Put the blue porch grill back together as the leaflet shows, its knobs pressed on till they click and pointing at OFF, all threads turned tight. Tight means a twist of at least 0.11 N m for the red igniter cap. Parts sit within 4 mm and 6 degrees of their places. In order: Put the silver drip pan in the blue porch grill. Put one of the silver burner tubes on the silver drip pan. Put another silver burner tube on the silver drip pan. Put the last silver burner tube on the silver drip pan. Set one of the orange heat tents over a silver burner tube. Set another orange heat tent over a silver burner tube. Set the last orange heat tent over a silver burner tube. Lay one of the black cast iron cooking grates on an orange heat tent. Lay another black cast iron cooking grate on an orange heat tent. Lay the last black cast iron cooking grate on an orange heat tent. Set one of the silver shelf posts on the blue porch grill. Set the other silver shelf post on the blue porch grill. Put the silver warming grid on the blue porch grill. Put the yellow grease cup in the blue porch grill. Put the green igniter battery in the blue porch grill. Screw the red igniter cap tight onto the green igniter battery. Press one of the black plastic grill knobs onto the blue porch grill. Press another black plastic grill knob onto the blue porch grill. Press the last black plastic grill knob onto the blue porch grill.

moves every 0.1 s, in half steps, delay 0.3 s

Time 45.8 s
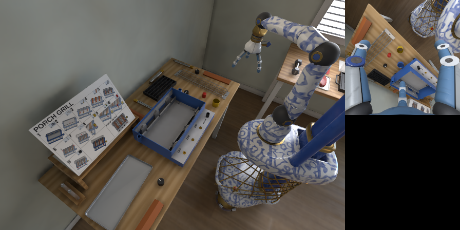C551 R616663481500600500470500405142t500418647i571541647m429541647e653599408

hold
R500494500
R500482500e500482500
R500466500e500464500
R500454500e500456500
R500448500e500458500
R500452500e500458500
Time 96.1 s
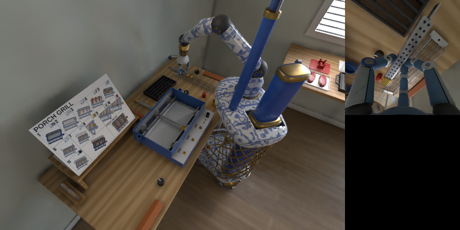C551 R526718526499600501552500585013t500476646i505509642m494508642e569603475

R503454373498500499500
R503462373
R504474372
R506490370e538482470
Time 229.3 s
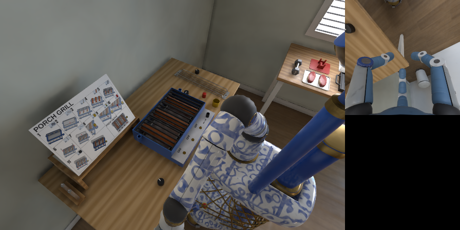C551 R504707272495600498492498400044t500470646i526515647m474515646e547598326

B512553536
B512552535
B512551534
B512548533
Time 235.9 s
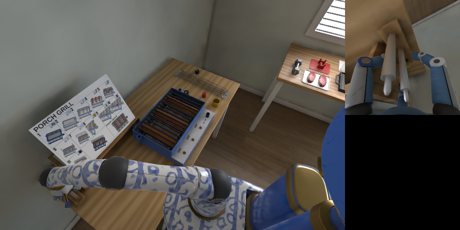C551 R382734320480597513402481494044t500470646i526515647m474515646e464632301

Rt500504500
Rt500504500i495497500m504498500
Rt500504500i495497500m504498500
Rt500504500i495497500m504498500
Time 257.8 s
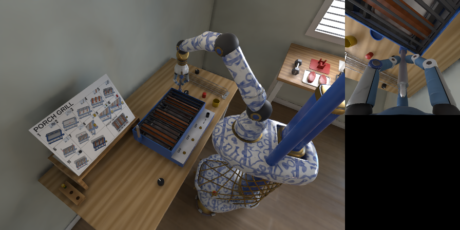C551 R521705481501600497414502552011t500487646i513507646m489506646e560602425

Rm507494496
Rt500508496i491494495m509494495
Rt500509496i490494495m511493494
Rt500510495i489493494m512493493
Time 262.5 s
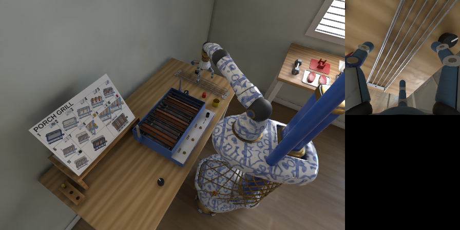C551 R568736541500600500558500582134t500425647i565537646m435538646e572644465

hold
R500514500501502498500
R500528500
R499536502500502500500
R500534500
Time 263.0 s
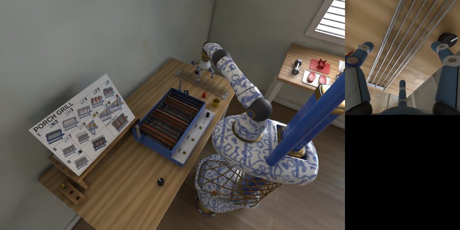C551 R568737541501600500558500581134t500425647i565537646m435538646e571645465

R500534500
R500532500
R500520500
hold
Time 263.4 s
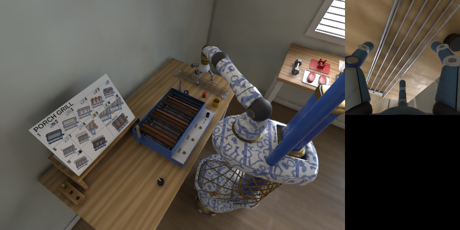C551 R568745541501600500559500581134t500425647i565537646m435538646e572650467

hold
hold
Rt500506500i495498500m505497500
hold
Ri495498500m505497500
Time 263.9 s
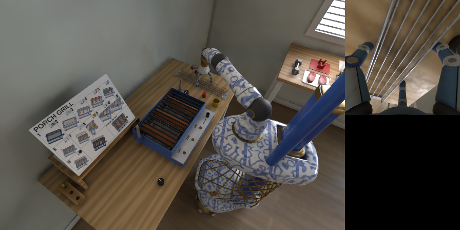C551 R568747541501600500559500581134t500425647i565537646m435537646e572652467

Rt500502500i495497500m505497500
Ri495497500m505497500
R500500500t500502500i495497500m505497500
Rt500503500i495497500m505497500
Rt500499500i495497500m505497500
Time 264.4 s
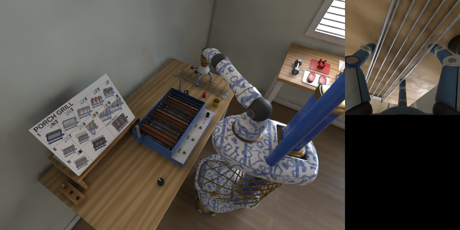C551 R568747541501600500559500581117t500431647i556533646m443533646e572652467

Ri495497500m505497500
Ri495497500m505496500
Ri495496501m505496501
Ri495496501m505496501
Ri495496500m505496500
Rm504497500
Ri496497500m504497500
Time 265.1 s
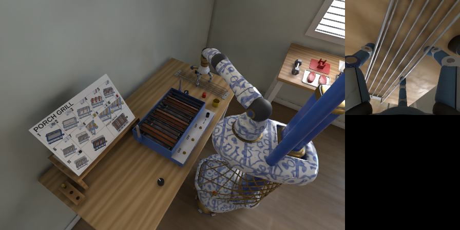C551 R568747541500600500559500581109t500429647i550529646m450530646e572652467

Ri496497500m504496500
hold
Ri496496500m504496500
hold
Ri496496500m504496500
hold
Ri496496500m504496500
hold
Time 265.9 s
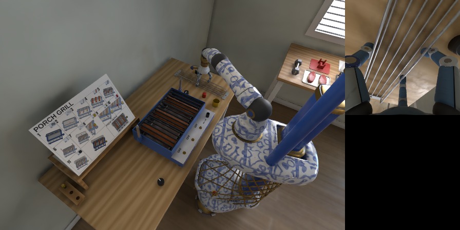C551 R568747541500600500559500581101t500426646i543526647m456527647e572652467

hold
Ri496496500m504496500
hold
hold
Ri496496500m500499500
hold
hold
Ri496496500m499499500
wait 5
Rt500515501i498496499m503497500
Rt500519501i493493498m507494499
Rt500522501i489490497m512492498
Ri489489498m511490499
hold
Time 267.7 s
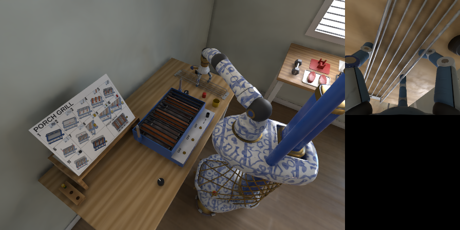C551 R568747541500600500559500581098t500428646i539526647m457527647e572652467

hold
hold
R500494500
R500488500
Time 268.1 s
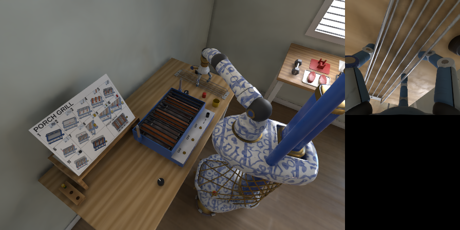C551 R568748541500600500559500581091t500431645i535527646m462528646e572652467

R500480500
R500476500
R500472500
R498470499
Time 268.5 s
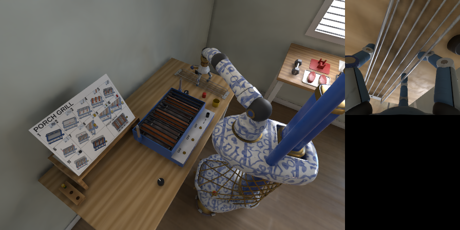C551 R568746541501600500559500581090t500431645i534527646m463528646e572650467

R499478497
R501488498
hold
hold
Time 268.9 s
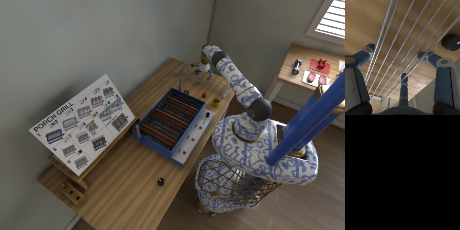C551 R568741541501600500559499581090t500431645i534527646m463528646e571647466

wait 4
Re493504497
hold
hold
R501498498
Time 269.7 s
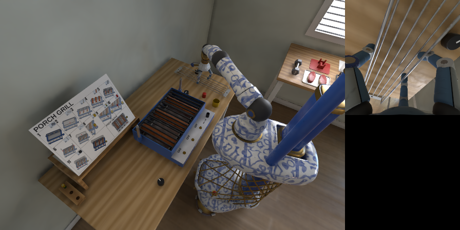C551 R568740541501600500559499581090t500431645i534527646m463528646e572647466

hold
hold
R499466497
R496434494500498500500
R486416481500492500500
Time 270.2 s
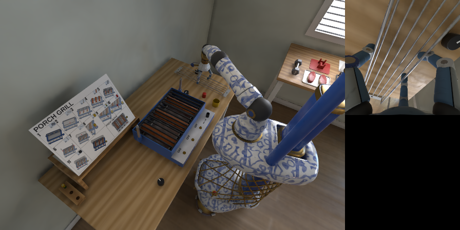C551 R568741541501600500559499581090t500431645i534527646m463528646e570647465

R473416467500484500500
R466418458498480499500
R463420454498480499500
R461420453498480499500
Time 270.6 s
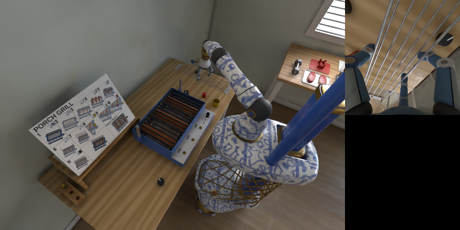C551 R566728538501600501555499583090t500431645i534527646m463528646e568635460

R462420452498480499500
R462420452498478499500
R461422453498478499500
R461422453498480499500
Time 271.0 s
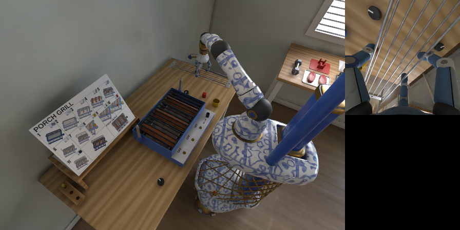C551 R557711529501600501542499591090t500431645i534527646m463528646e564620449

R461422453498480499500
R458424450498478499500
R455432447498476499500
R451440441498472499500
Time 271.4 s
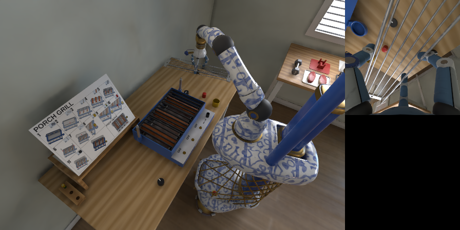C551 R549694518501600501527499596090t500431645i534527646m463528646e563609439

R447450435496470498500
R442464431496468498500
R440476430498468499500e490482450
R447486435498472499500e490486457
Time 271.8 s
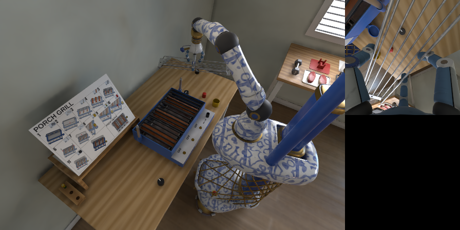C551 R539681506501600501508499600090t500431645i534527646m463528646e563601428

R452496443498476499500e494490467
R458502450498476499500
R460504451498476499500
R451504441498474499500
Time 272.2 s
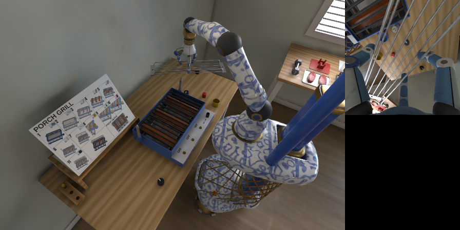C551 R527677491502600501485499599090t500431645i534527646m463528646e562598419

R442506431498470499500
R437506426498466499500
R438506425498466499500
R440508425498466499500
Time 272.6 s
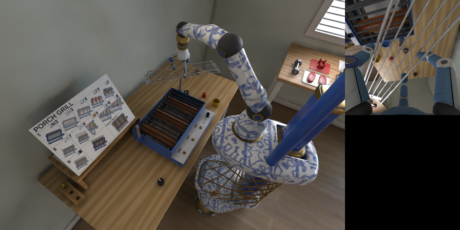C551 R517678479502600501466500594090t500431645i534527646m463528646e560596413

R440508425498466499500
R437508426498466499500
R437506426498466499500
R439506427498466499500
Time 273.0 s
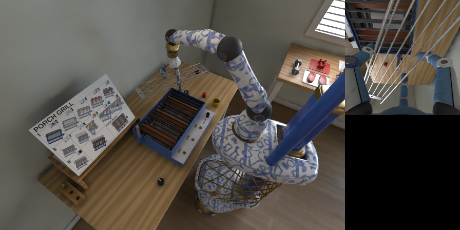C551 R504680463503600501443501582090t500431645i534527646m463528646e558597407

R441506428498468499500
R448506437498472499500
R458504450498476499500
R476502470498486499500
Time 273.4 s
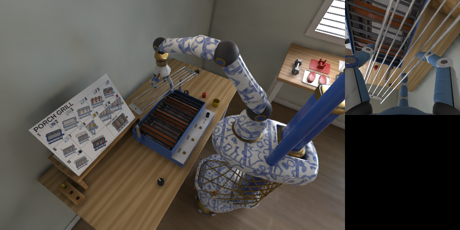C551 R490682447503600501424502565090t500431645i534527646m463528646e553599402

R489498485500494500500
R498496495500498500500
hold
hold
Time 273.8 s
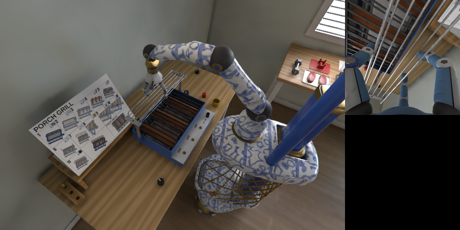C551 R483684438504600501416503554089t500431645i534527646m463528646e550602401

hold
hold
hold
R510498498
R518500494
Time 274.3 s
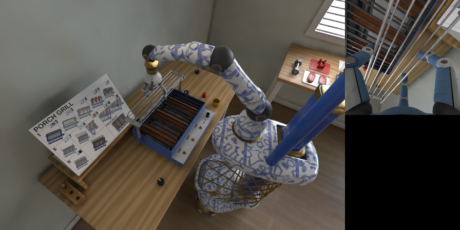C551 R482684437504600501415503553089t500431645i534527646m463528646e550602400

R523502492498498499500
R521502491
R513504495
R505506498
